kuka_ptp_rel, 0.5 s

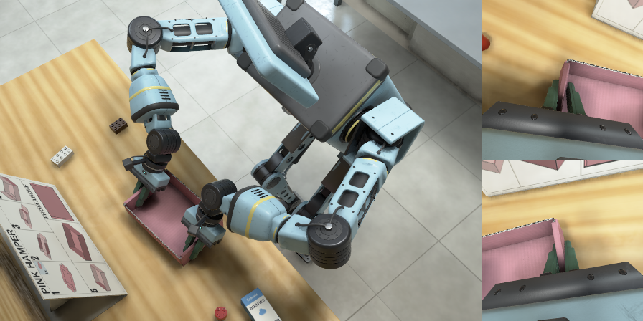R joints 138 30 -116 104 -123 56 83, 630 -116 826, 61 9 -79, 12 -99 -2, 10. L joints 133 27 -107 105 -121 74 94, 602 109 828, 56 7 -82, 13 -99 0, 16. Torso joints 302. Base. Camera 828 610 2146, -33 -41 -85, -78 62 0

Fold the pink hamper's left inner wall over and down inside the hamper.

R: PTP_REL {A1 -0.02, A2 0.09, A3 0.00, A4 0.02, A5 -0.03, A6 -0.06, A7 -0.03}
R: GRIP(7.9)
L: PTP_REL {A1 0.00, A2 -0.10, A3 0.01, A4 -0.06, A5 0.02, A6 0.05, A7 0.01}
L: GRIP(0.0)
